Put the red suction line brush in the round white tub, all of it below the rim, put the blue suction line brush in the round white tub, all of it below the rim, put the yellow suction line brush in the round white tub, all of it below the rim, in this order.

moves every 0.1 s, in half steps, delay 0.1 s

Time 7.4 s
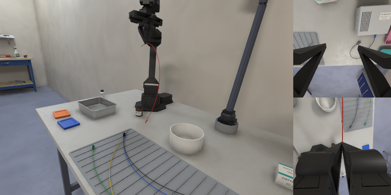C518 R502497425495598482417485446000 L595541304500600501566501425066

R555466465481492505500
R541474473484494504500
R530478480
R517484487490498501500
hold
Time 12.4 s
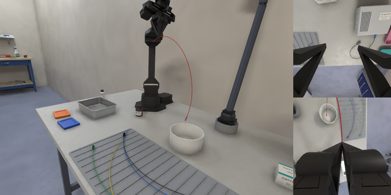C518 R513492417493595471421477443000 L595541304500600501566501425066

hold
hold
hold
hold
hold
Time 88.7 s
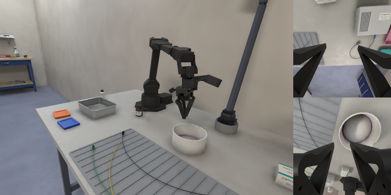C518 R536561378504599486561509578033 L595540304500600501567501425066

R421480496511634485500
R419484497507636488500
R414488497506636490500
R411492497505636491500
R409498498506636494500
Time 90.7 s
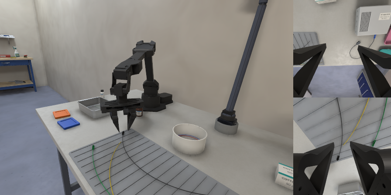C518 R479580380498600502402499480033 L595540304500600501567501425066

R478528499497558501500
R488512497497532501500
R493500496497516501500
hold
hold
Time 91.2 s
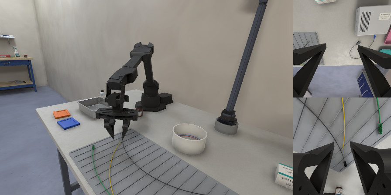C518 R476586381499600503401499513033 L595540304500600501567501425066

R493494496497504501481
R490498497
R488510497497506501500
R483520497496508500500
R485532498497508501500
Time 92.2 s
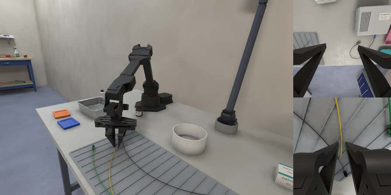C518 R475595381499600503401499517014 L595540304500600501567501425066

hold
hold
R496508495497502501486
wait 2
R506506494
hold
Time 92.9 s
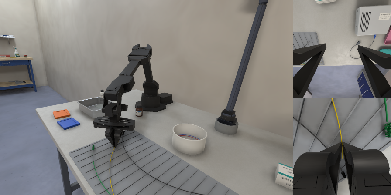C518 R473595381499600503402498518000 L595540304500600501567501425066

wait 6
R505494496
R502482497497500501500
R495464501
R486448504496500502500
R476436509
R467428509490500506500
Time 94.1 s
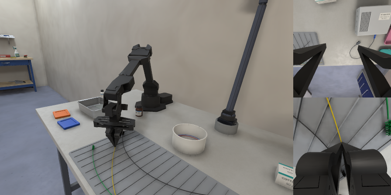C518 R473594382499600505402498518000 L595540304500600501567501425066

R459426511488500505500
R458430517486500504500
R460434521486500504500
R462434522485500503500
R467430520484500504500
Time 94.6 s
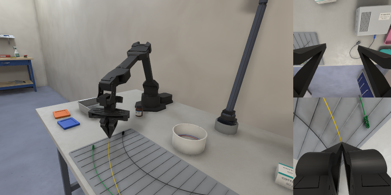C518 R466587386498600501402498518000 L595540304500600501567501425066

R473426519484498504500
R480420519484498504500
R486416517484498504500
R494412515482498503500
R500410512482496503500
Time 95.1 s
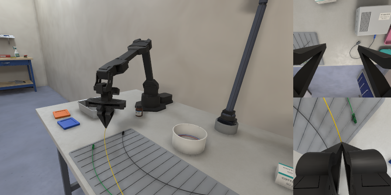C518 R463577391497600495401498516000 L595540304500600501567501425066

R506408506481496505500
R514406499481496505500
R522404490481496505500
R530402480482494503500
R539398472482494503500
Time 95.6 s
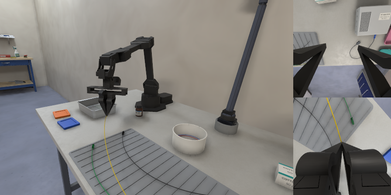C518 R465565391496599487401498514000 L595540304500600501567501425066

R541392466479494504500
R543390465478494506500
R544392463478494506500
R545396466479494504500
R545400466480496502500
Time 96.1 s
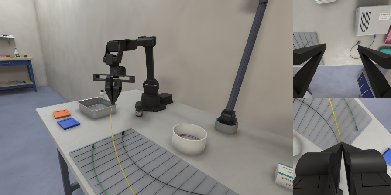C518 R472553386496598480401498511000 L595540304500600501566501425066

R540404470480496502500
R537408473482496503500
R531416474482496503500
R526424478485496503500
R520434481
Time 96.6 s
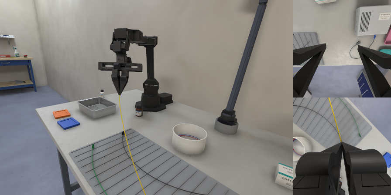C518 R479541381496596473400498508000 L595540304500600501566501425066

R514446487
R510458490
hold
hold
hold
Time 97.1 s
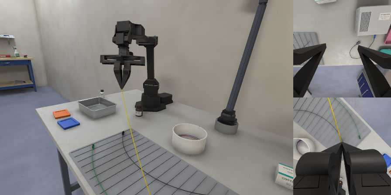C518 R481537380496596471400498507000 L595540304500600501566501425066

hold
hold
hold
R506464494492500502500
R509444492491498504500
R514414492488498505500
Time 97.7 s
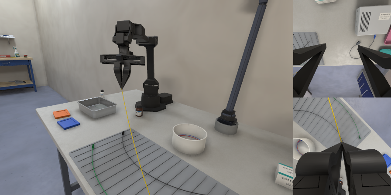C518 R481537379496596471400498507000 L595540304500600501566501425066

R519390495487496506500
R524376502489496507500
R527374513491494508500
R531384530494494510500
R537400547496492511500
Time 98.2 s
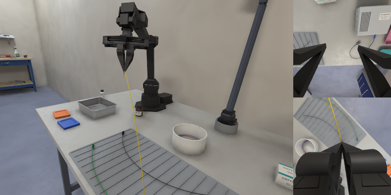C518 R484518380493594467400494505000 L595540304500600501566501425066

R544414564498490511500
R552414578496486511500
R561416591496482511500
R569426597496480511500
R577432598497476512500
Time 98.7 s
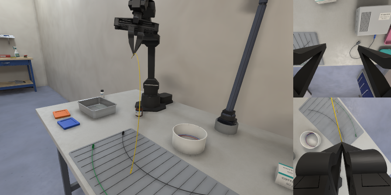C518 R493506391489594469401488497000 L595540304500600501567501425066

R582434594497474512500
R583436585498472511500
R581436577498472511500
R573438565501474510500
R567440552499476509500
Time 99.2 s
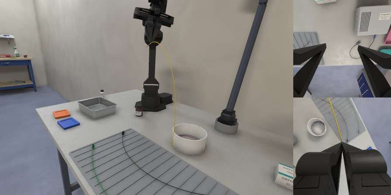C518 R508497407488594469404481480000 L595540304500600501567501425066

R557442545499478509500
R544450539500478507500
R531464539503480506500
R517478538506482506500
R506490542506484506500
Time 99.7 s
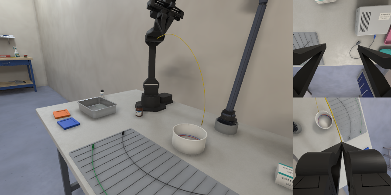C518 R518490414488595471409477465000 L595540304500600501566501425066

R497496545504486505500
R490498545503490502500
R489498540502492501500
R491496527
R492494518
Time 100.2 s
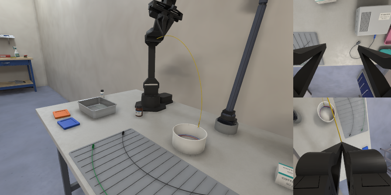C518 R518491421487596476413478456000 L595540304500600501566501425066

hold
hold
hold
hold
hold
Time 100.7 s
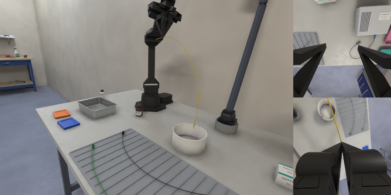C518 R518492421487596476413478456000 L595540304500600501566501425066

hold
hold
hold
hold
hold
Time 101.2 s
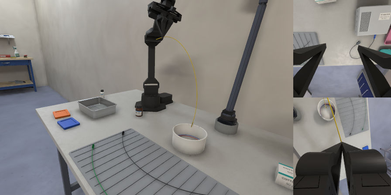C518 R518492421487596476413478456000 L595540304500600501566501425066

hold
hold
hold
R495490504495498504500
R496492500497496510500
R493498492500492516500
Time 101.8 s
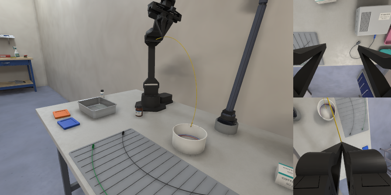C518 R517492421486596476414476456000 L595540304500600501566501425066

R497504482502486524500
R494516466509476533500
R491524456515468541500
R486534448522458545500
R482540443528454548500
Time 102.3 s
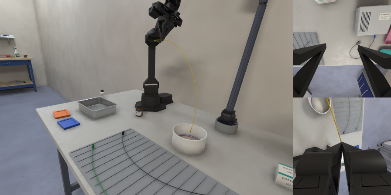C518 R516496415469593480430463439000 L595540304500600501566501425066

R479544440532454549500
R477544436534456550500
R476544433528458551500
R476544430521460551500
R478544427510462554500
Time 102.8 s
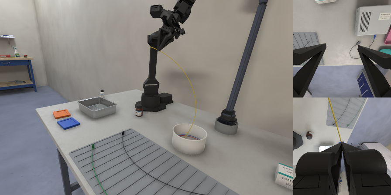C518 R512505404447584486462462416000 L595540304500600501566501425066

R478546422503462555500
R479544421494460554500
R480540419488458553500
R483534418484452548500
R490528421482444543500
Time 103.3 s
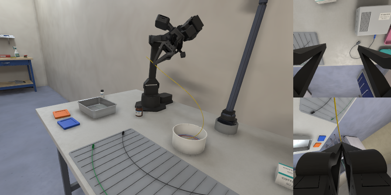C518 R507516388426561471500456410000 L595540304500600501566501425066

R504520429484432532500
R520508442487424523500
R536500454491420511500
R549496464496422500500
R565496471499426490500
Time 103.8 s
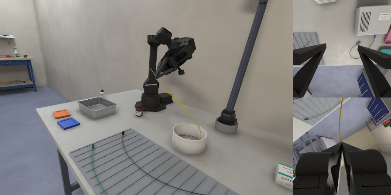C518 R512525374443546432552457427000 L595540304500600501566501425066

R576498477501430482500
R583500481503436479500
R587498486504440477500
R589496489503442479500
R590492492503442479500
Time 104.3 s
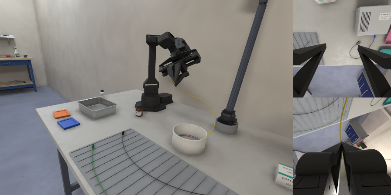C518 R527530369479556419574455450000 L595540304500600501566501425066

R593488496502444480500
R594486497499444481500
R597482496497444485500
R599480497495444485500
R598476501494446487500
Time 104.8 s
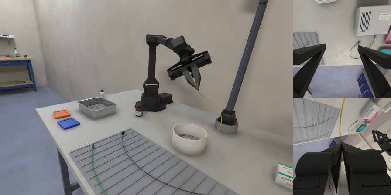C518 R547533369521560423586451485000 L595540304500600501566501425066

R597472508493446489500
R598472518489446491500
R597472528487446495500
R583472541481444505500
R558476552475444516500
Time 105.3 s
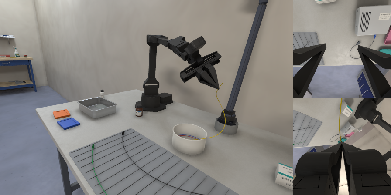C518 R565532373549556434585451521000 L595540304500600501566501425066

R528482563468442523500
R504478574463440525500
R483470578462440522500
R466470575465440521500
R458470568471440527500
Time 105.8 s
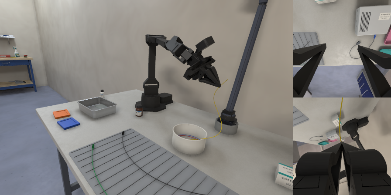C518 R567533386565555447573477564000 L595540304500600501566501425066

R455468562476440537500
R457470551481446549500
R459466539481452556500
R466466527480460551500
R474470517481470540500
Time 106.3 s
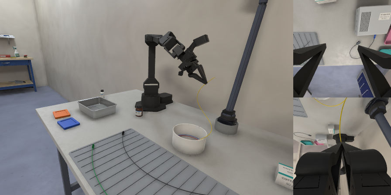C518 R559533396561571465547502588000 L595540304500600501566501425066

R488472509483480525500
R497472505
hold
hold
R500474500491496499500
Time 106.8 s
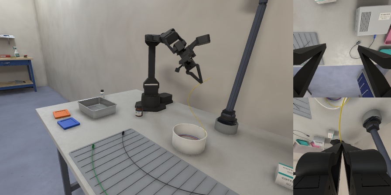C518 R557533397556577467539510591000 L595540304500600501566501425066

R497478498490494501500
R487488495487488502500
R475500490486482501500
R461514484483476502500
R451530481485472503500
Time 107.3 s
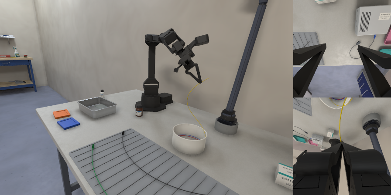C518 R554534396557576468529517594000 L595540304500600501566501425066

R449538477490470501500
R450540475495472497500
R452540472504476493500
R455534467507480488500
R456530461510484487500
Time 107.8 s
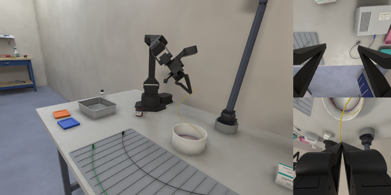C518 R544545392563575480511518598000 L595540304500600501566501425066

R460530458511484485500
R466532450510486487500
R478532446510490487500
R494534443511494488500
R508534447511498488500
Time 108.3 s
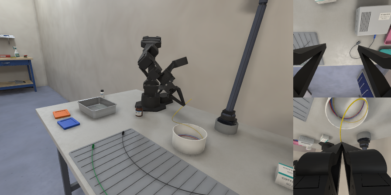C518 R539554385569572492504508600000 L595540304500600501566501425066

R520534449510500490500
R527532453509502489500
R537532459500500488500
R543534465492496486500
R544532472481490485500
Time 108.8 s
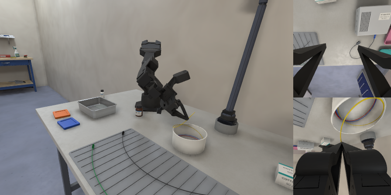C518 R542565376575567498503499600000 L595540304500600501566501425066

R544530479474484485500
R542526492471480486500
R540524502474478489500
R533518507478480494500
R526508508481482496500
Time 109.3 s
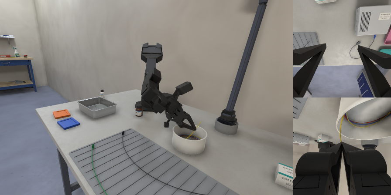C518 R549573375580561498491516598000 L595540304500600501566501425066

R518500506
hold
hold
hold
R507490500496498500500
R508494502493494500500
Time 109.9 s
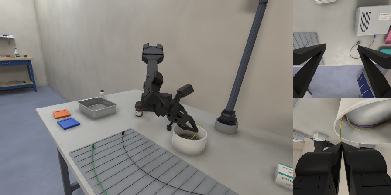C518 R551574376580560499486519597000 L595540304500600501566501425066

R512502507487486506500
R514510512481478512500
R515518518476472521500
R513520521473470526500
R511518520470470531500
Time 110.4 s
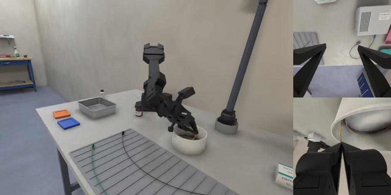C518 R552580379574567503472527592000 L595540304500600501566501425066

R507510516467470534500
R507500508463470536500
R506496501462474538500
R507496495461478540500
R508494491461486540500
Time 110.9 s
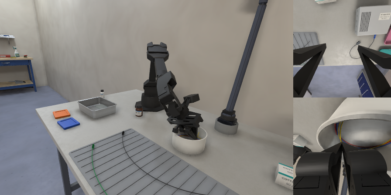C518 R552587381554584501448532579000 L595540304500600501566501425066

R508494486463494541500
R510494483464504539500
R509492480464514539500
R509488477461522540500
R506482473458528536500
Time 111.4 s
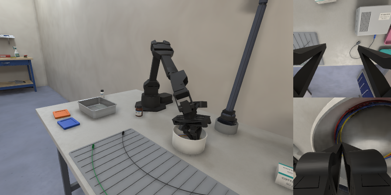C518 R553592380531594485442531575000 L595540304500600501566501425066

R506476473456528532500
R505470475459520523500
R505466480467510513500
R503464483477502508500
hold
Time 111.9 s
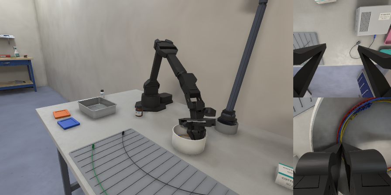C518 R554593377509592463448536577000 L595540304500600501566501425066

R503466490
hold
R507466492492500498518
hold
hold
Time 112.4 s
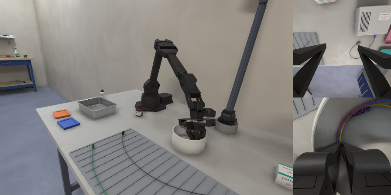C518 R553593377507592461447536577006 L595540304500600501566501425066

hold
hold
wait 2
R508456493
R508442493
R509420492
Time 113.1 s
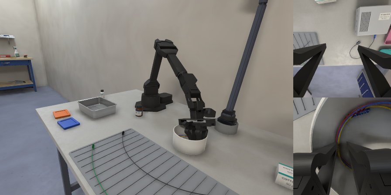C518 R553593377507592461447536577018 L595540304500600501566501425066

R509400489
R511376485
R512362484
R511358485
R507366488
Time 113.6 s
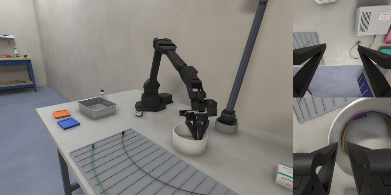C518 R553582377507592462447536577018 L595540304500600501566501425066

R506394490
R505422491
hold
hold
R494452499494502494522
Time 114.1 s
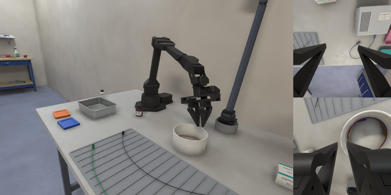C518 R553570377507592462447536577018 L595540304500600501566501425066

R478446510497506494500
R448434526504514493500
R418428543511522493500
R390426559518528492500
R375426573523532492500
